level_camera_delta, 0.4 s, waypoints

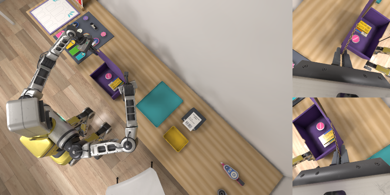R -132 972 348, -17 86 49, 93 -2 36, 3. L -359 970 585, 49 85 -19, -40 2 -91, 7. Base. Camera 1130, 0 97 25, 100 0 0

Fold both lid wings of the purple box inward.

R483500497502533500497 L494501484500467498497 B500500500
